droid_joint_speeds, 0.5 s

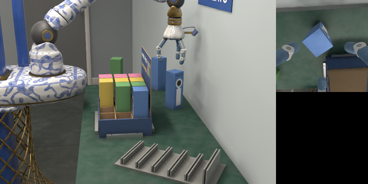R joints -17 47 -45 74 33 72 99, 608 -77 230, -1 0 -100, -59 -80 0, 92, tips 0 -54 147, 46 27 146, -47 27 146. Torso joints 580. Base. Camera 195 -1552 569, 16 94 -31, 99 -17 0

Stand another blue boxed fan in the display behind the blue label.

[0.02, 0.09, 0.08, -0.01, 0.01, -0.10, -0.15, 0.35, 0.000, 0.000, 0.000, 0.000, 0.000, 0.000, 0.000, 0.000, 0.000, 0.000, 0.000, 0.000, 0.000]
